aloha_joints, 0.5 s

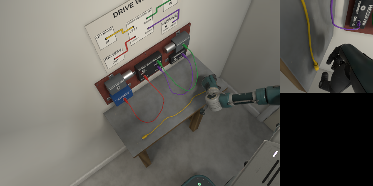R joints 31 63 -73 99 -9 -74 51, 469 -445 36, 0 -80 -60, 100 1 -1, 11, tips 17 29 106, 17 66 108, 6 44 74, -10 40 66, -21 39 59. Torso joints 867. Base. Camera 180 146 1112, 42 -19 -89, -60 -79 -12
[0.534, 1.104, -1.277, 1.729, -0.164, -1.292, 0.891, 0.12, 0.017, 0.029, 0.106, 0.017, 0.066, 0.108, 0.006, 0.044, 0.074, -0.010, 0.040, 0.066, -0.021, 0.039, 0.059, 0.867, 0.000, 0.000, 0.000]

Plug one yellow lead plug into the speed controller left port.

[0.541, 1.098, -1.291, 1.715, -0.171, -1.288, 0.907, 0.12, 0.017, 0.029, 0.107, 0.017, 0.066, 0.108, 0.007, 0.043, 0.074, -0.010, 0.040, 0.066, -0.020, 0.039, 0.059, 0.867, 0.000, 0.000, 0.000]
